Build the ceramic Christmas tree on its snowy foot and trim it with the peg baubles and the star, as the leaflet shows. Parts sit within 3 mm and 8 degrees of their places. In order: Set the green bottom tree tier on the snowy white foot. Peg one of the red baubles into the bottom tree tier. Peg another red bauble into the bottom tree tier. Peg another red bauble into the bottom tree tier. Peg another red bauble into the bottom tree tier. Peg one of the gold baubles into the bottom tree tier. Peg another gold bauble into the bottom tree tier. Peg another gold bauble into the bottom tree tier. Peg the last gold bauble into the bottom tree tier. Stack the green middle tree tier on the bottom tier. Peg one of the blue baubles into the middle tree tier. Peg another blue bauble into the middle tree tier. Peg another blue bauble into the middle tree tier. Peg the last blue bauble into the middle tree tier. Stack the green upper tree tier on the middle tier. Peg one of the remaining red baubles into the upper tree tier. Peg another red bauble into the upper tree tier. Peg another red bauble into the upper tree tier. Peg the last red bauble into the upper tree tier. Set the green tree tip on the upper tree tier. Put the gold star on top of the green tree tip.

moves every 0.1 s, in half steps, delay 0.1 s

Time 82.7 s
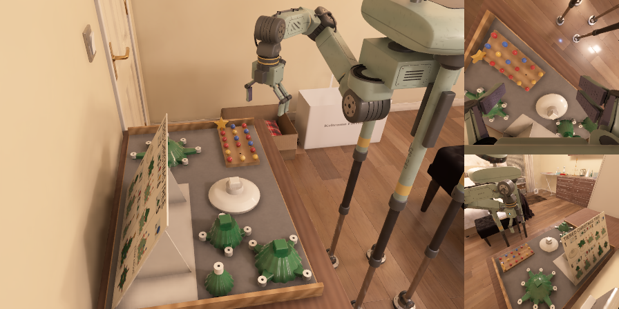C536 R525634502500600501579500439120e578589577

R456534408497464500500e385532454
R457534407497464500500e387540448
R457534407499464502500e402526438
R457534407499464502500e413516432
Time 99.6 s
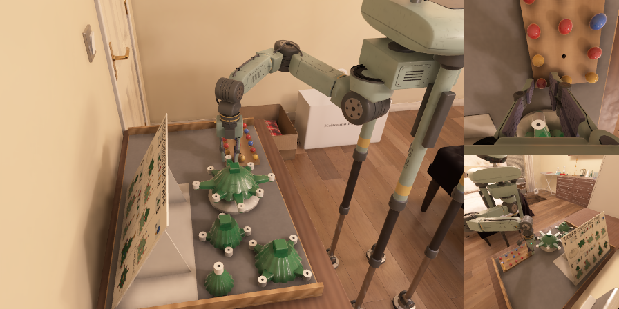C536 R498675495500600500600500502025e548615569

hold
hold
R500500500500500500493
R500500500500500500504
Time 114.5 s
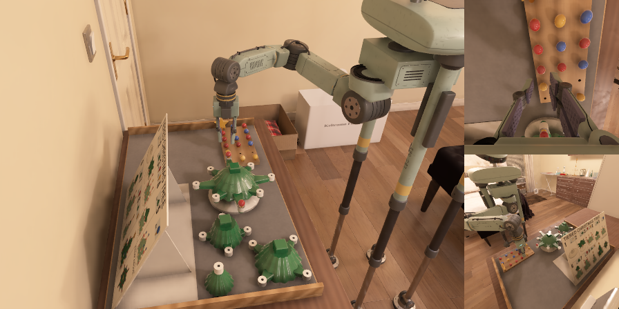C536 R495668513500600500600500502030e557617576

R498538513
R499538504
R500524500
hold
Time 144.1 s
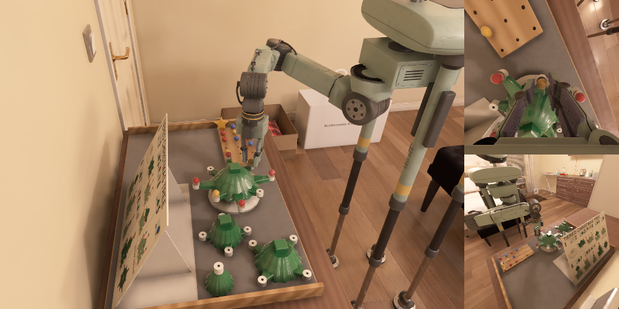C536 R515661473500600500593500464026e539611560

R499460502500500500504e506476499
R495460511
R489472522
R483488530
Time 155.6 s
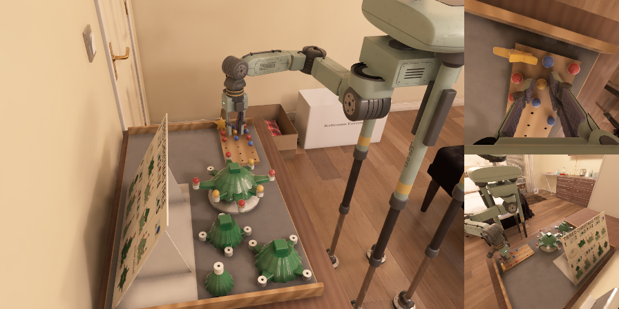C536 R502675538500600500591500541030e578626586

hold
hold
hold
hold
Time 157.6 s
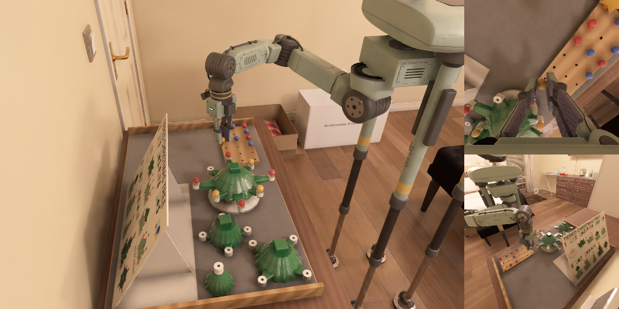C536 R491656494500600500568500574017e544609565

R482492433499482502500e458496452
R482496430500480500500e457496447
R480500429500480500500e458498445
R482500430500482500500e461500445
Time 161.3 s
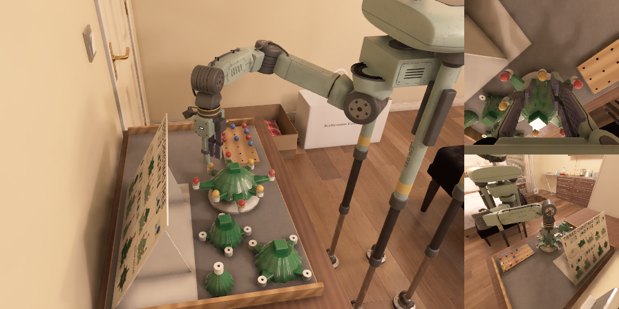C536 R485653466500600500550500587036e528607544

R523468462500512500500
R524474460500514500500
R525480459500516500500e493478472
R534488443500520500500e490478466
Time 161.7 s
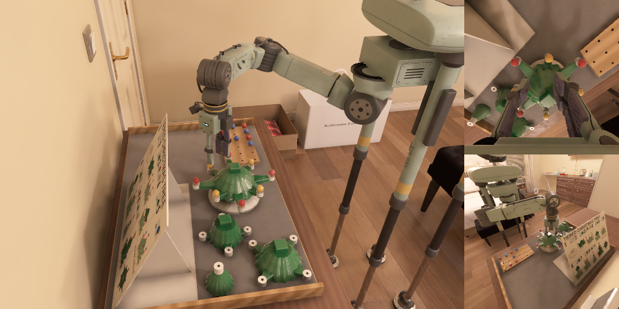C536 R489647458500600500558500581045e527603539

R545496429500524500500e486480455
R552504414500528500500e482482443
R557508408500532500500e481484434
R557514405498534499500e482486430
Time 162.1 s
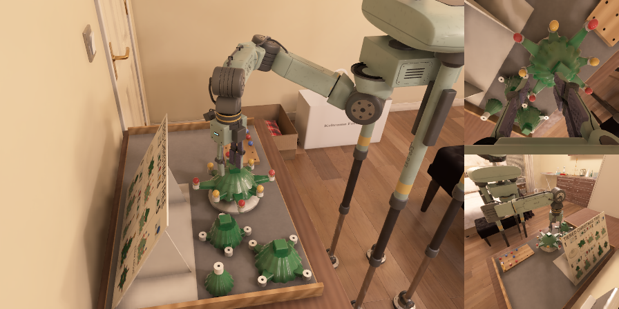C536 R500646440499600500574500567045e523598526

R560522405498534499500e484488427
R557526408498532499500e487492423
R557526408500532500500e488494417
R557524408500532500500e491496417
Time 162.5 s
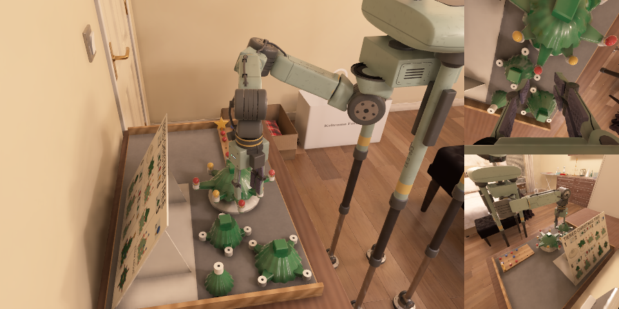C536 R511651423500600500587500550046e520596514

R557526405497532500500
R557526405497532500500e492524410
R556524410498530499500e494532409
R547522425500526500500e501520424
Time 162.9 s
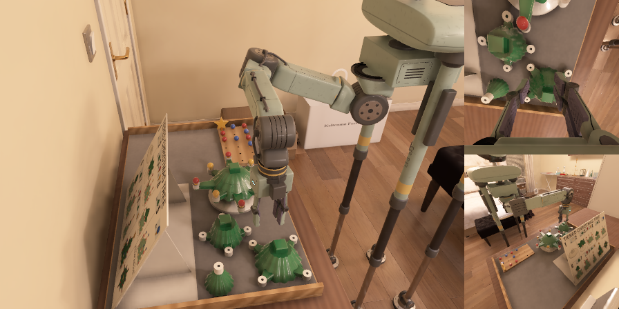C536 R525657401500600500597500526045e519599491

R537516443500522500500e506506440
R521508468
R507502488497504500500
hold
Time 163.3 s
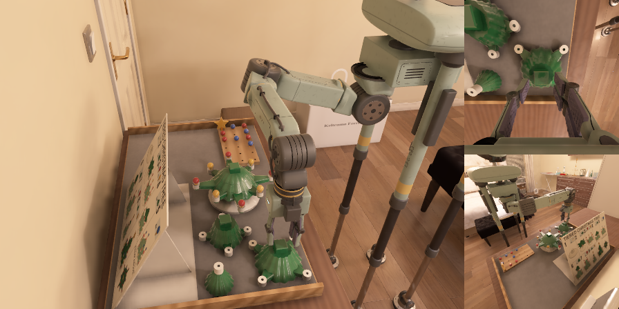C536 R530659393500600501599500516045e520600482

hold
hold
R498512503
R498524506
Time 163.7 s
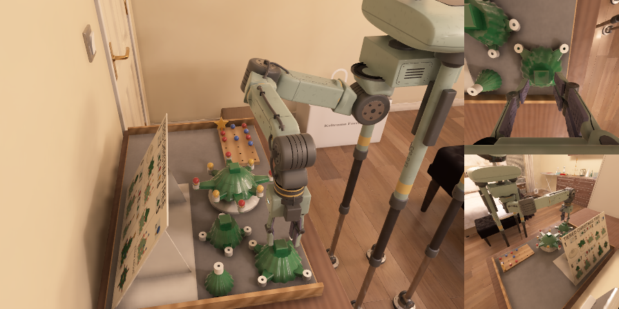C536 R530659393500600500599500516045e519600483

R498532506
R499532502
R500522500
hold
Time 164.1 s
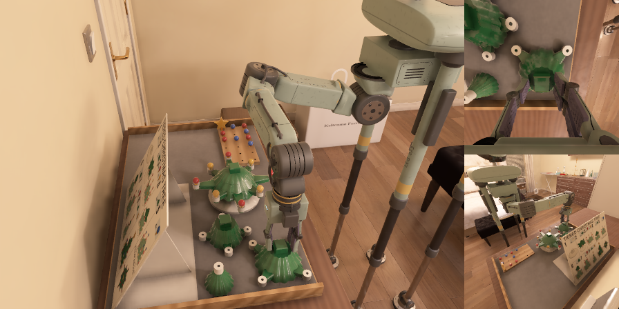C536 R529666393500600500599500516046e518603483

hold
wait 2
R500500500500500500475
hold
hold
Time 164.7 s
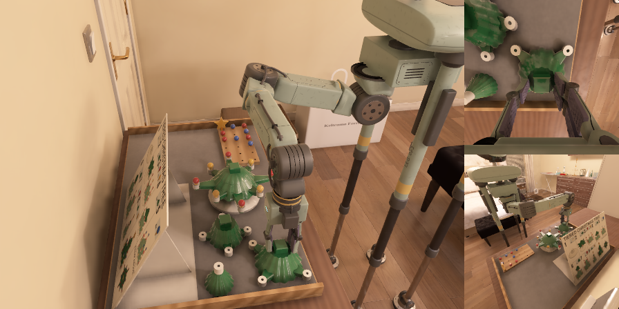C536 R529666393500600500599500516045e518603483

hold
hold
hold
hold
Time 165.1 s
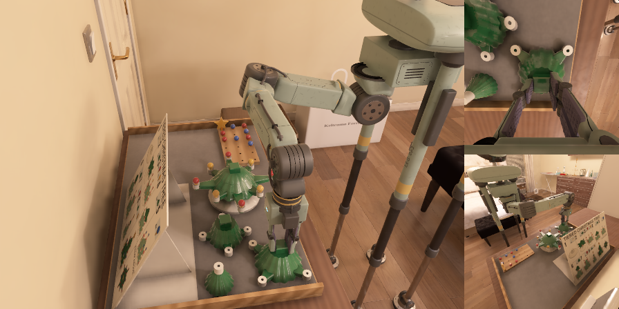C536 R529666393500600500599500516030e518603483

hold
R500498500
R500480500
R498458503e507474500
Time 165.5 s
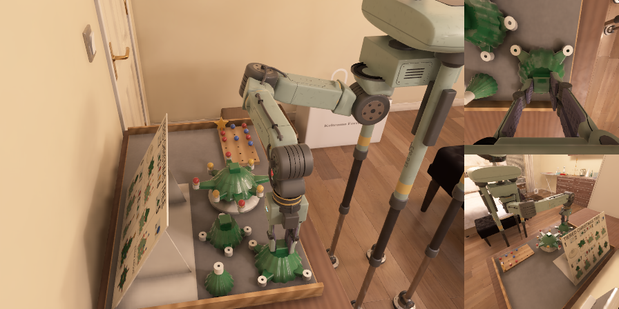C536 R529665394500600500599500516030e518603483

R492440514
R486432529
R479428549
R473422564e507464562
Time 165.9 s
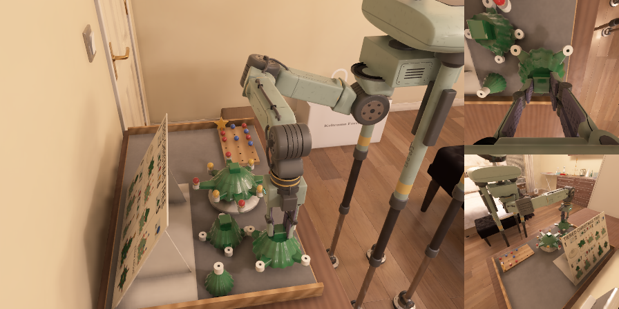C536 R527653397500600499599500516030e519598487

R466424577e510464571
R464434580e510472571
R460446589e510482581
R459458594e512490583
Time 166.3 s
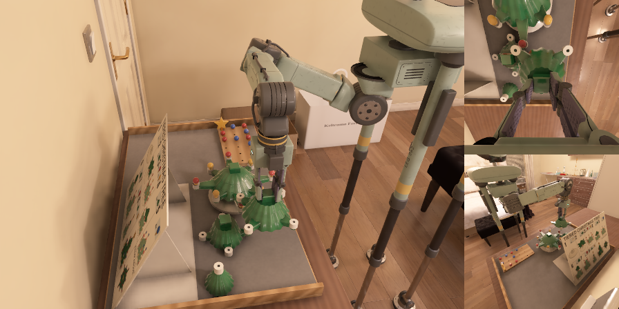C536 R520639413500600499599500516030e521592501

R457464597e513496584
R460468589e515498575
R465476576e514500559
R474488556e513502544
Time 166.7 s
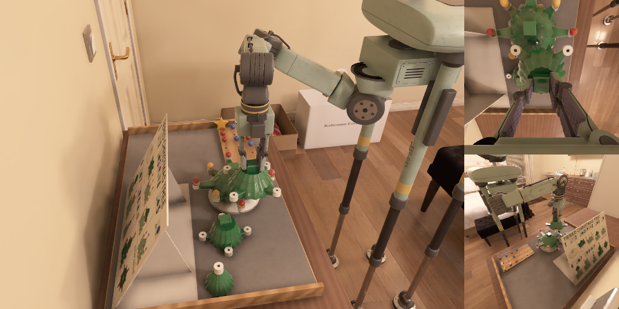C536 R511631434500600499599500516030e524591522

R480494545e510504534
R482498541e509504531
R483498540e508504530
R482498539e509506529
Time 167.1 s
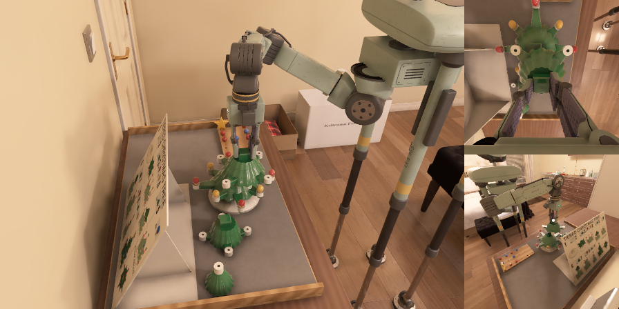C536 R507631442500600500599500516030e526592528

R483498537e509506529
R482498539e510506527
R483500540e510506530
R483502540e510508527
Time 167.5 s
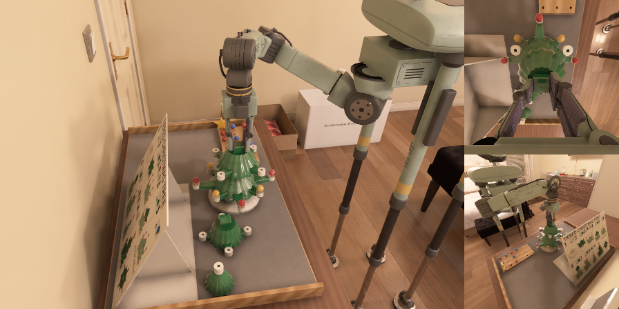C536 R503631452500600500599500516030e528593535

R490502525
R496500509
hold
hold
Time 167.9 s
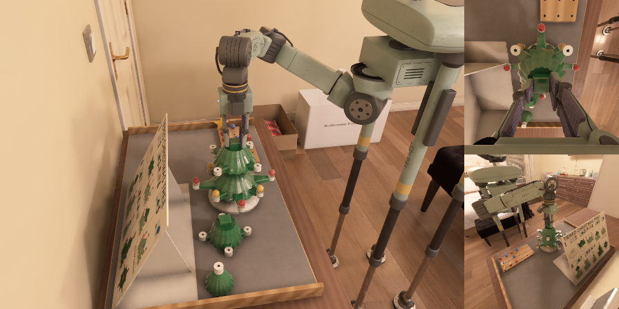C536 R502632455500600500599500516030e529594538

hold
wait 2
R501510498
R500522497
R500528497
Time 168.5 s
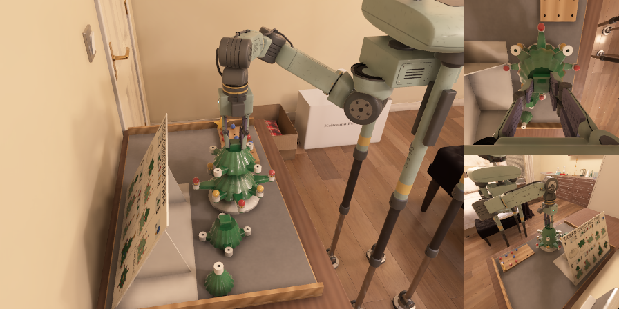C536 R502633455500600500599500516030e529595538

R501524498
R502520501
R500516503
R500510500
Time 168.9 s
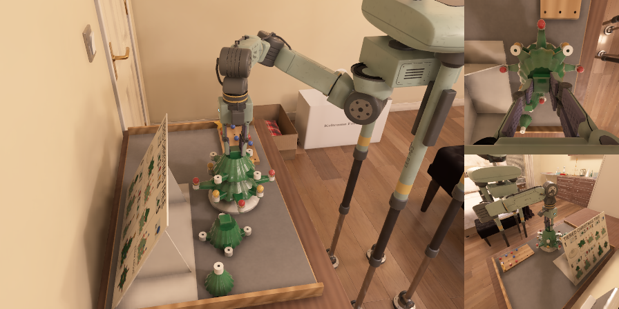C536 R502638455500600500599500516030e528598539

hold
hold
hold
R500502500500500500512
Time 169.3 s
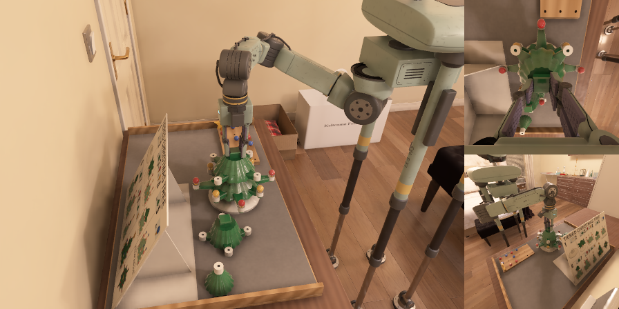C536 R502639455500600500599500516030e528599539

hold
hold
hold
hold
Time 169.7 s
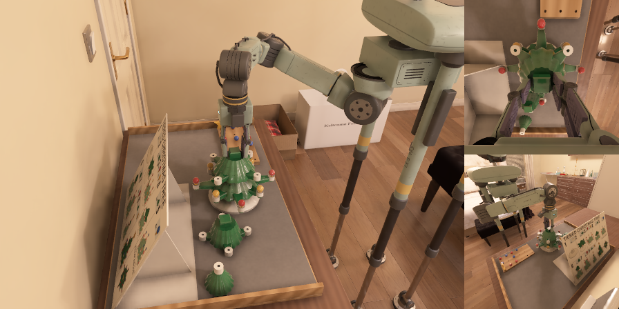C536 R502640454500600500599500516042e528599539

hold
R500486500e504486498
R500462500e506474495
R501450506500500500488
R503460512
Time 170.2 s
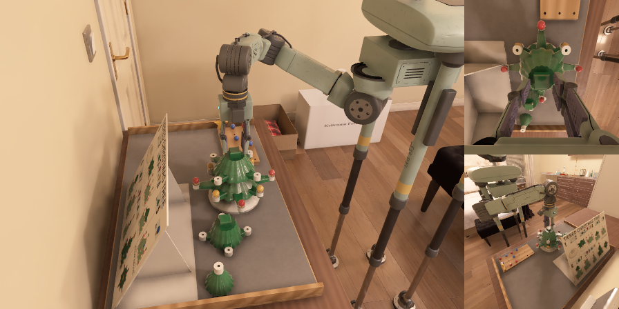C536 R502635455500600500599500516042e528596538

R505482524500498500500
R508500533
R511518550500496500500
R515536571501496498500e532526565
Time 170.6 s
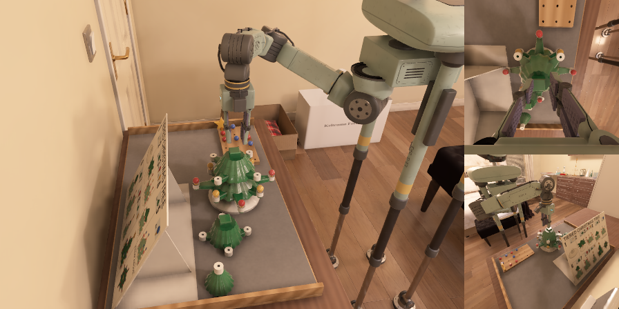C536 R503632460500600500599501517030e530595542

R521550587501496498500e545530580
R523554591500496500500e563512583
R520558594500494500500e570516583
R520556594501494498500e566530576
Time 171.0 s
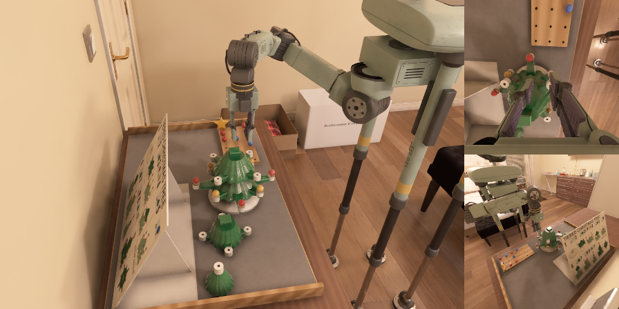C536 R507642478499600500598501520030e540600557

R522560595501494498500e567544571
R522558593500496500500e571550566
R522556593500496500500e576554563
R522556593501494498500e579548555
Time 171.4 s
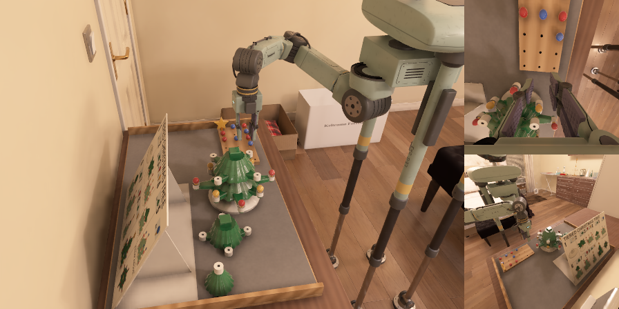C536 R512656500500600499597501524030e559611576

R521556587501494498500e579546548
R518554577e572544537
R515548561503498500500e556534526
R509542541503498500500e537524514
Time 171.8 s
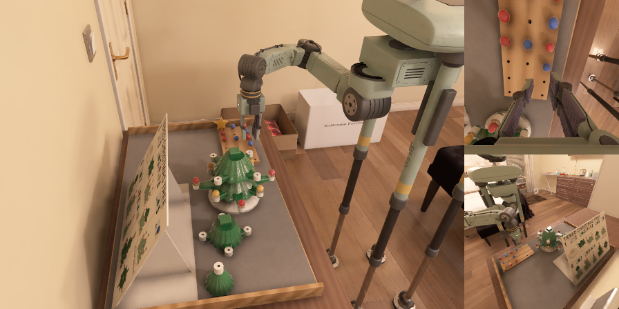C536 R516666515500600499596500527030e571619583

R505540521e520518507
R501540508
R500530500
R500516500
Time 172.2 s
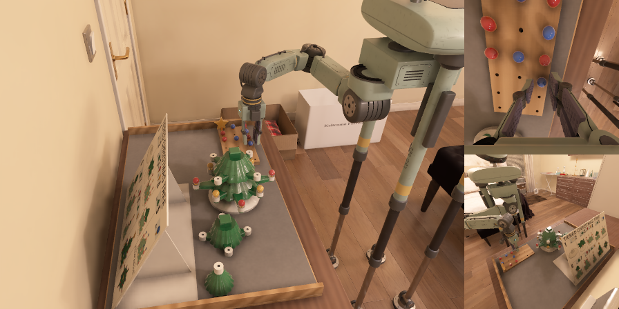C536 R517674519500600500596500528030e577624585

hold
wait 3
R500500500500500500483
hold
hold
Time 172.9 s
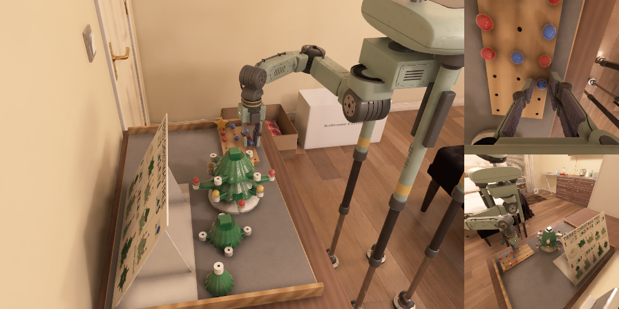C536 R517675519500600500596500528027e577625585

hold
hold
hold
R500488500500500500493
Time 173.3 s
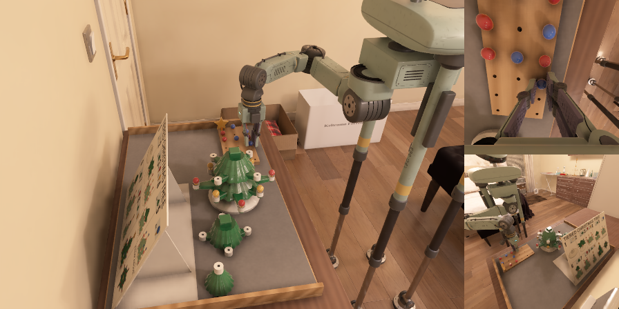C536 R517675519500600500596500528017e577625585

R500468500500500500504
R496454495500496500500
R490452483500492500500
R478456462500484500500
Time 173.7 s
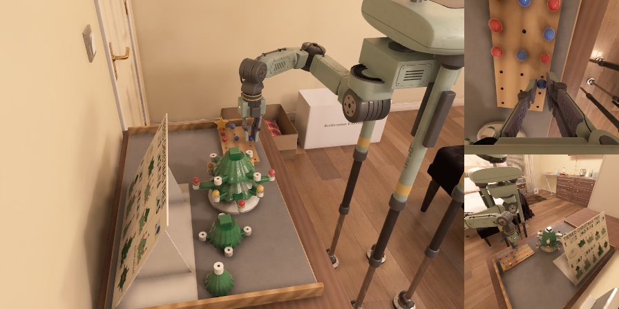C536 R516668518500600500595500530017e574621585

R465454440500474500500e430458467
R455456423500468500500e421430452
R451456415500464500500e418434445
R452456413499464502500e419458441
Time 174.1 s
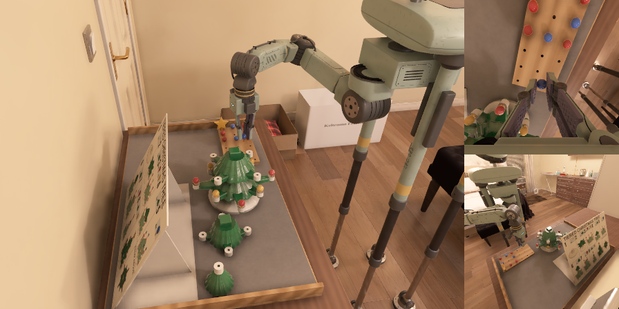C536 R508659505501600501588499547017e563613579

R452456413497464500500e420476437
R450456412499462502500e420480429
R451458415499464502500e429480428
R452458413499464502500
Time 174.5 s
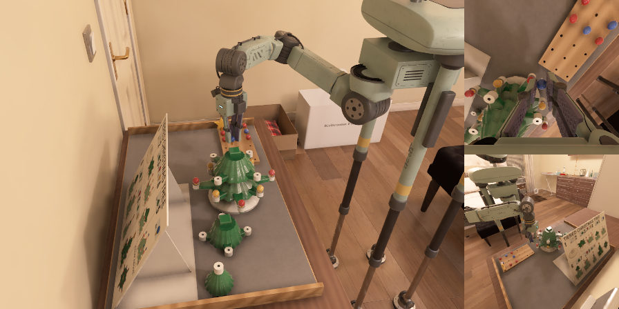C536 R497649484500600500570499571017e542605561

R451458415499464502500
R455464423499466502500
R464474437499472502500e461484435
R476484458500482500500e476488455
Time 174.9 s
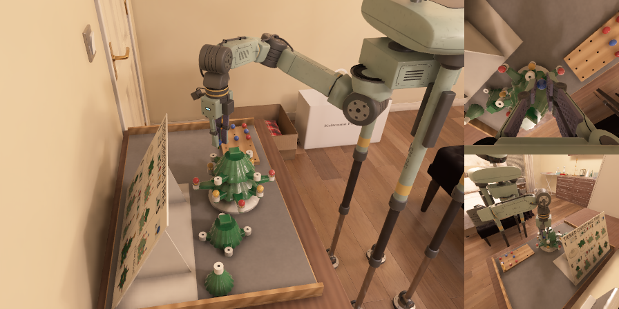C536 R488641468501600500551500586017e530602545

R490494480500492503500
R496500495499498502500
hold
hold
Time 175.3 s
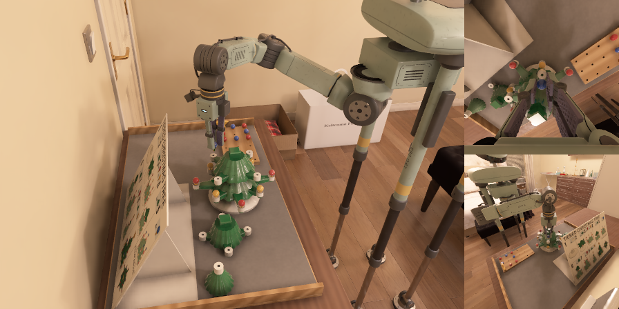C536 R486640466500600500548500588017e529601542

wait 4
R498508503
R495516504
R495520504
R499518502
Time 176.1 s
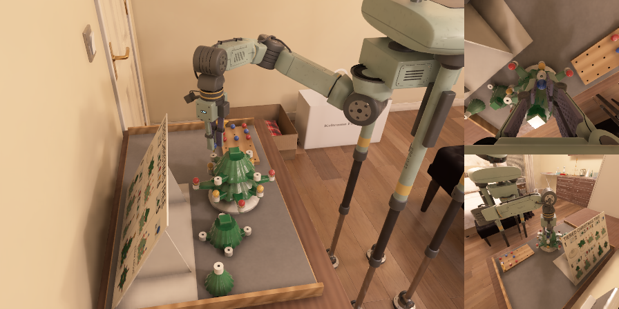C536 R486642466500600500548500588017e529602543

R500518500
R500516500
R500510500
hold
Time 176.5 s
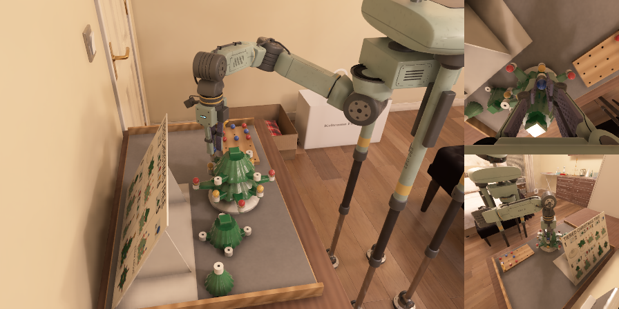C536 R486646466500600500548500588017e529605543

hold
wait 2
R500504500
R500508500
hold
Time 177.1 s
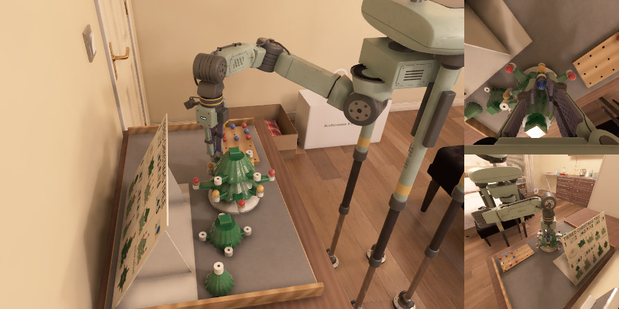C536 R486647466500600500548500588017e529605544

R500504500500500500510
R500502500500500500509
hold
hold
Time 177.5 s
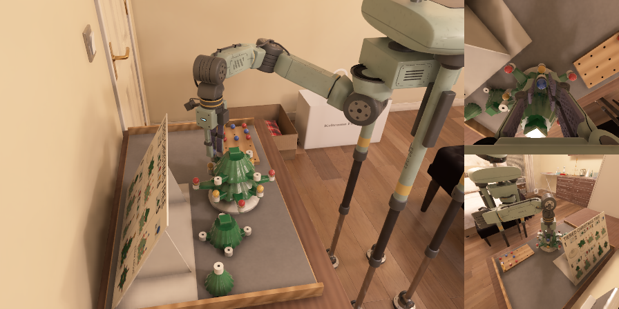C536 R486647466500600500548500588027e529606544

R500496500
R500476500e504480495
R500456503500500500504
R503458510500504500500
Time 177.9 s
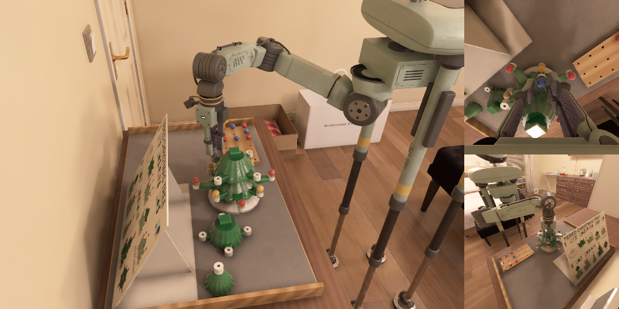C536 R486643466500600500548500588028e529602543

R506474522500506500500
R510492534500510500500
R512502541500512500500
R514510545500514500500
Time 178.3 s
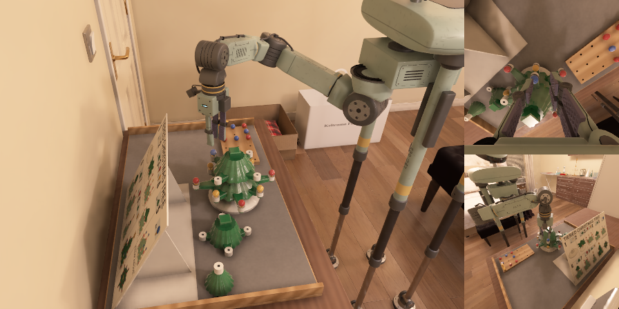C536 R488640473500600500554500584030e533602548

R515518551500516500500e531506545
R519532569501522498500e542512558
R525542585501526498500e552520568
R528548594500528500500e563526573
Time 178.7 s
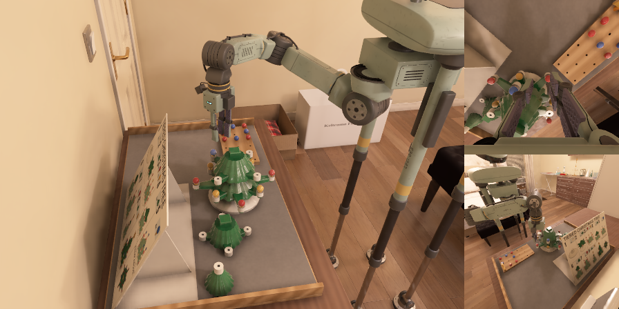C536 R492646487500600500566500575030e541605560

R528548594500528500500e568526569
R528550597501530498500e572532567
R528548597501530498500e574532561
R529548596500530500500e577528554
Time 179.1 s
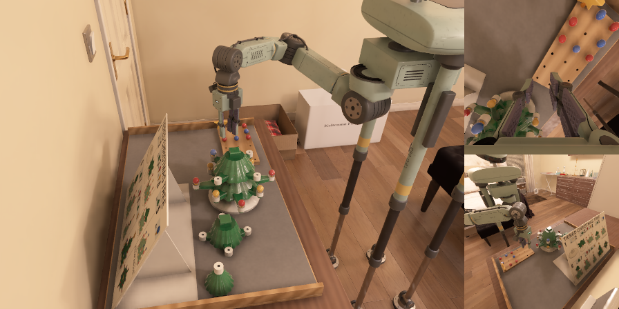C536 R497655504500600500579500562030e552609571

R527548592500528500500e577524547
R523546581501524498500
R519542566501520498500
R514540545501514498500
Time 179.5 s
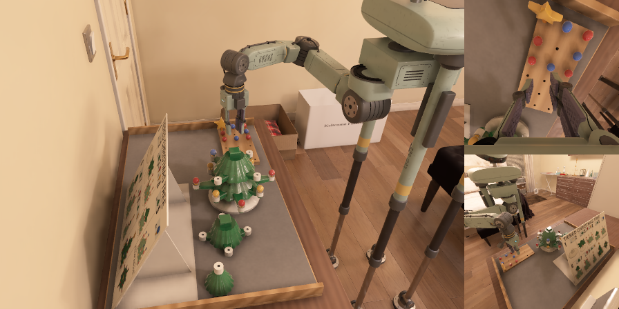C536 R502665522500600500589500546030e568615581

R510538527500508500500
R503540512500504500500
R502538504
R500524500
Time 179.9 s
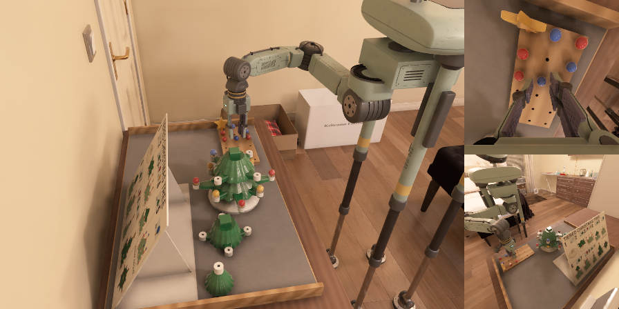C536 R504673528500600500591500540030e574621584

R500508500
hold
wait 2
R500500500500500500482
hold
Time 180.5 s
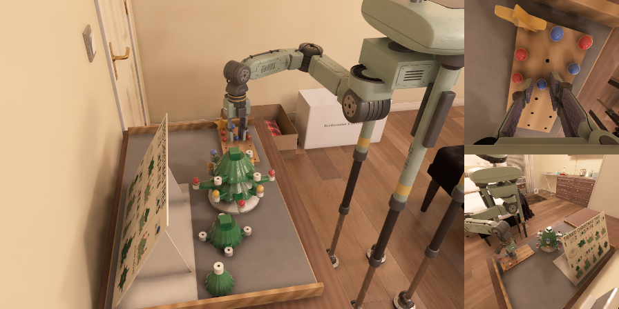C536 R504675528500600500591500541030e574623584

hold
hold
hold
hold
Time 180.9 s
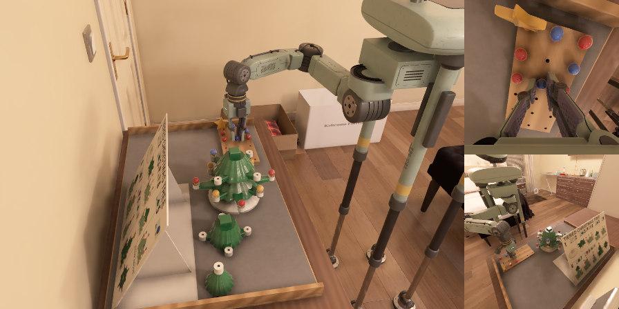C536 R504675528500600500591500541018e574623584

R500488500500500500494e500482497
R500466500e501472498
R500452493e494474495
R504450478
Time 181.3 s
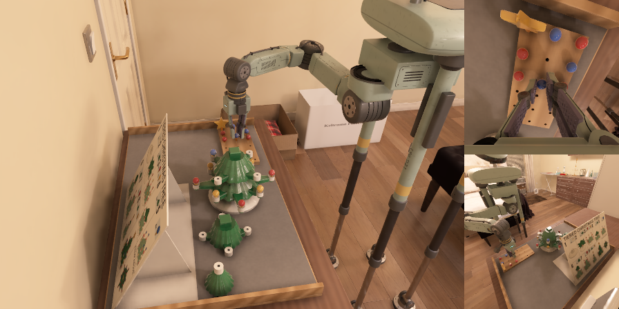C536 R504671527500600500591500540017e574620584

R507456453
R510452428
R514450409e448460470
R516452403e445452463
